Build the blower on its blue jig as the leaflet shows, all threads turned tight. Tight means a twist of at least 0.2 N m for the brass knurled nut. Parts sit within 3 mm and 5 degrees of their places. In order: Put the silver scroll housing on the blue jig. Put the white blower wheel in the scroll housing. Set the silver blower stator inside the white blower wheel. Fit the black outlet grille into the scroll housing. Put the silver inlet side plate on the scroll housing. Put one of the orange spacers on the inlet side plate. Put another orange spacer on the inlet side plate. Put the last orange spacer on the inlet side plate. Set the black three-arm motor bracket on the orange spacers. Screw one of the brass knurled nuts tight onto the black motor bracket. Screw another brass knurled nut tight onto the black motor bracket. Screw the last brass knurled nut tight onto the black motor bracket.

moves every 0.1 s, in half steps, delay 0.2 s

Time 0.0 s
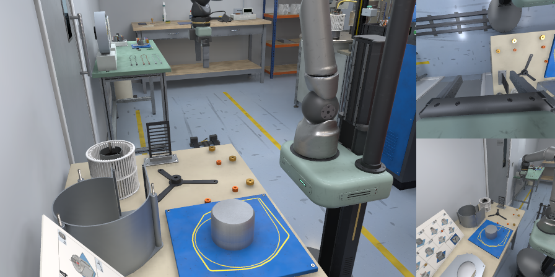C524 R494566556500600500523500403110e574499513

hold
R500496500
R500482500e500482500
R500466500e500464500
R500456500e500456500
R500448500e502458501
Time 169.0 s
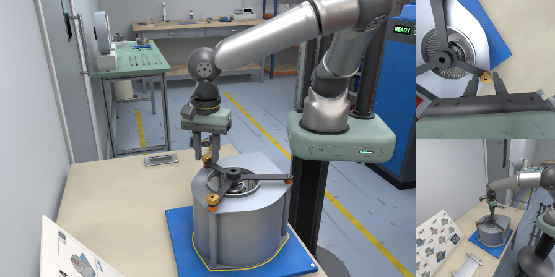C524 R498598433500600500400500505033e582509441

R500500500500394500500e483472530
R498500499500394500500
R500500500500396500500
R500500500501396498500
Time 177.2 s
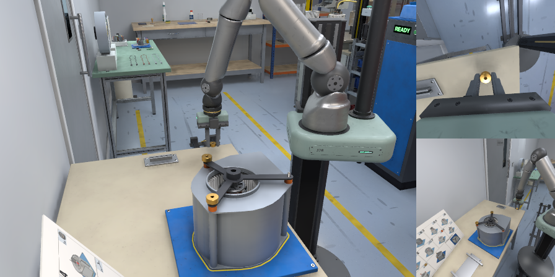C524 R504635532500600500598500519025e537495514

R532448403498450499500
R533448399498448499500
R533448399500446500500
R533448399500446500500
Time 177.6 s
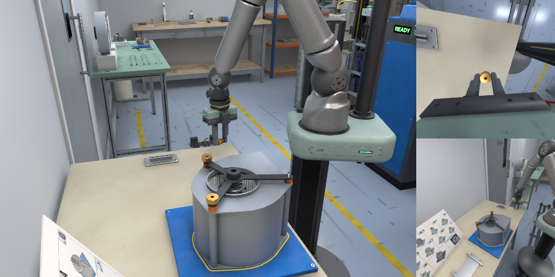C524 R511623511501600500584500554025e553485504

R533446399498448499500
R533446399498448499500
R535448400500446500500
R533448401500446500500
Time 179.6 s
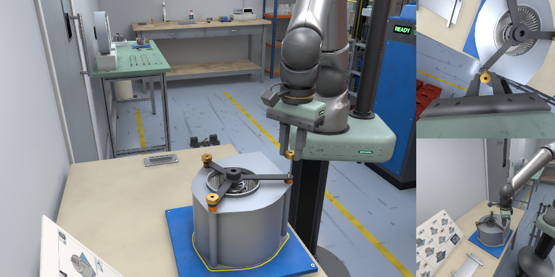C524 R544587414500600501428499569025e575481484

hold
R500518500
R500536500
R500538500
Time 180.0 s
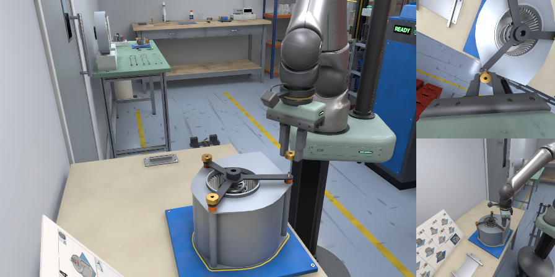C524 R544588414500600501428499569025e575482483

R499530502
R499524502
R500520500
hold
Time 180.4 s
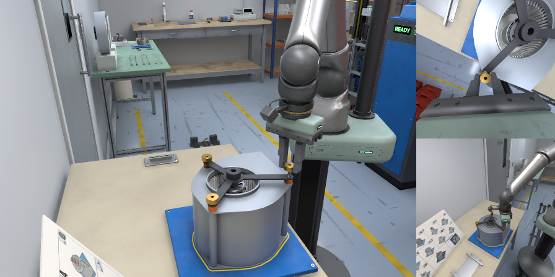C524 R544596414500600501428500570025e573483480

R500502500
R500500500499500502500
hold
hold
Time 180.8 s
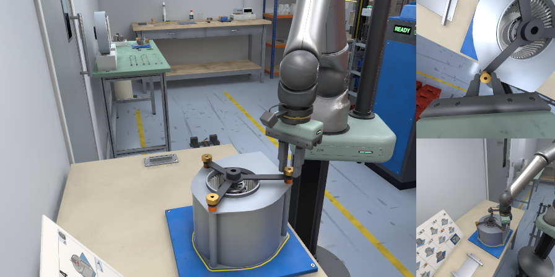C524 R544597414500600501428499570025e572484480

R500500500500548500500
R500500500499598502500
R498500499499614502500
R498500499500614500500
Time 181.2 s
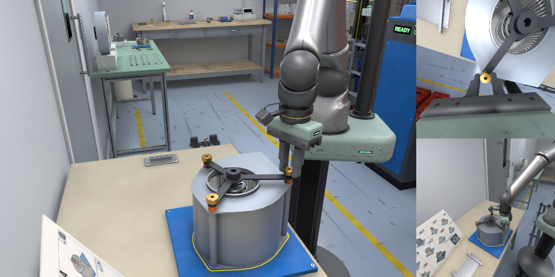C524 R544597414499600500458499591025e574483479

R498500501500614500500
R498500501499616502500
R499500502499616502500
R499500502499614502500
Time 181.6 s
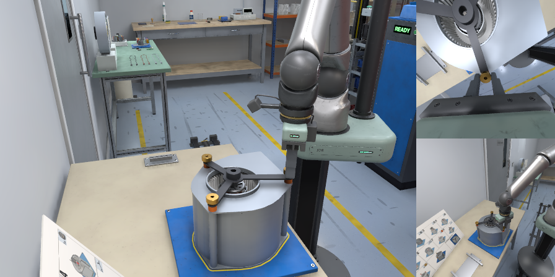C524 R544597414500600501544500590025e578483477

R499500502500614500500
R499500502500616500500
R499500502499616502500
R501500502499614502500
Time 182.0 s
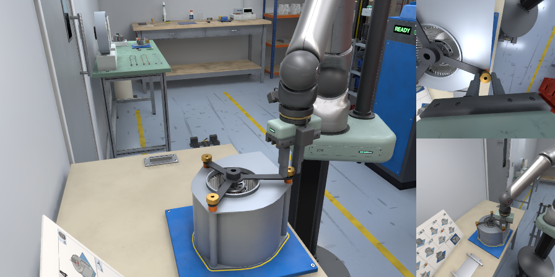C524 R544597414500600501597500522025e581484475

R501500502500614500500
R501500502500616500500
R501500502499614502500e525504484
R502500501500614500500
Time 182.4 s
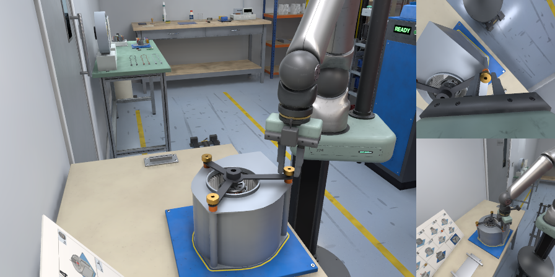C524 R544597414499600501579501438025e585484473

R504500501500616500500
R504500501499616502500
R504500499499614502500
R502500499498614499500
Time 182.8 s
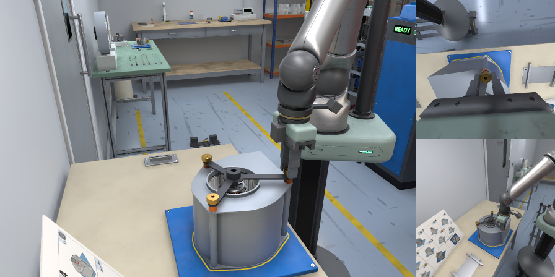C524 R544597414499600501502501400025e590485470

R502500499498616499500
R502500499499614502500
R502500499499614502500
R501500498498614501500
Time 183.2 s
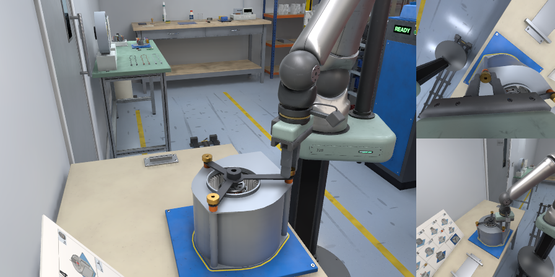C524 R544597414499600501424500435025e596486467

R501500498498616501500
R501500498498606501500
R499500498499566502500e526512482
R499500498499522502510
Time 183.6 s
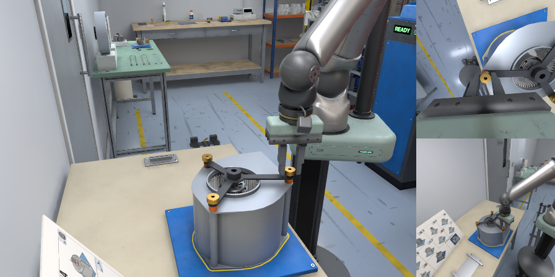C524 R544597414500600501401500516025e602489462

R499500498499502502508
R500500500500492500500
R500500500500450500500
R500502500500406500500
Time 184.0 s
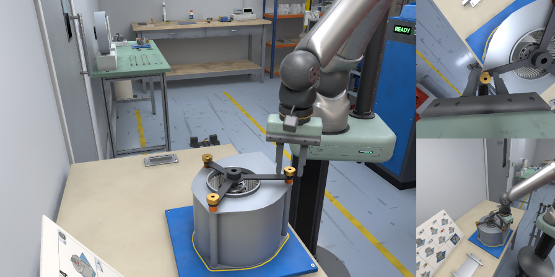C524 R544597414500600501403500523033e604490461

R498500501501386498500
R498500499501384498500
R500500500500384500500
R500498500500384500500
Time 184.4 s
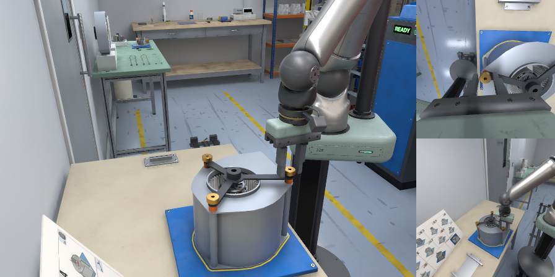C524 R544597414500600501416500446033e596487466

R500498500500384500500
R498500499501384498500
R500500500502386499500
R500500500502386501500
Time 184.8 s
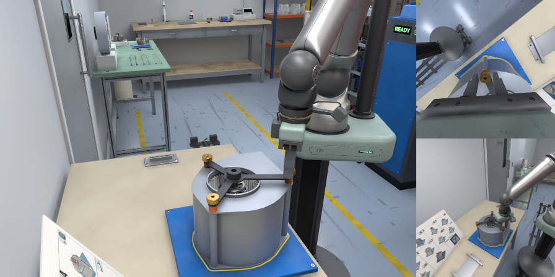C524 R544597414500600500490500400033e590485470

R500500500500384500500
R500500500501384498500
R500500500501384498500
R500500500501384498500
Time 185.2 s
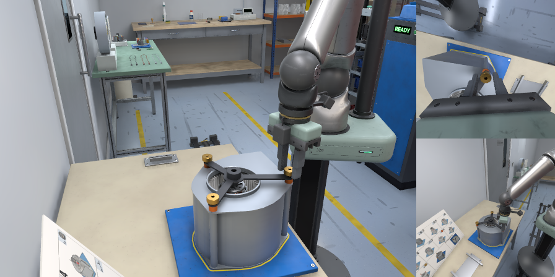C524 R544597414500600501571501430033e586484472

R500500500500384500500
R500500500500384500500
R500500500500386500500
R500500500501384498500
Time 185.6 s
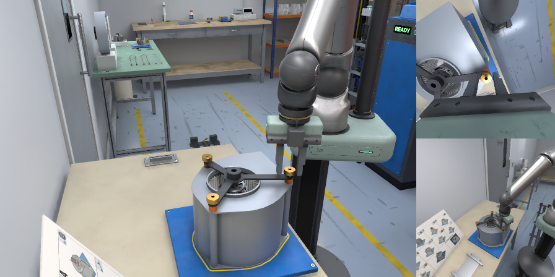C524 R544597414500600501599500512033e581483475

R500500500502384499500
R500500500500384500500
R500500500500384500500
R500500500500386500500
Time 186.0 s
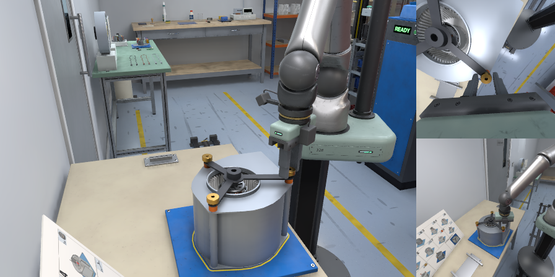C524 R544597414500600501553500585033e577483477

R500500500501386498500
R500500500501384498500e490502505
R500500500500384500500
R502500501500392500500
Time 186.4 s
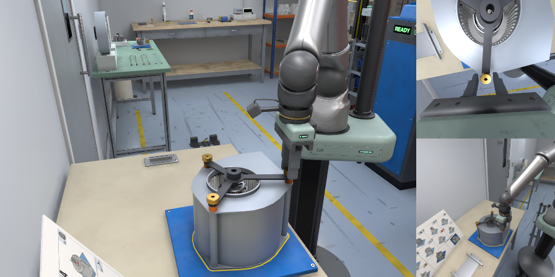C524 R544597414500600501467499594033e574484479

R500500500500434500500
R498500499500478500467
hold
hold
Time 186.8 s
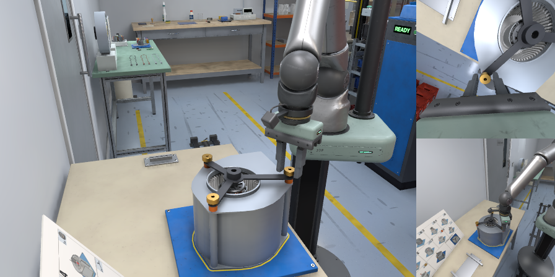C524 R544597414499600501424499565024e572484480

hold
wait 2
R500500500500550500500
R500500500500600500500
R500500500499614502500
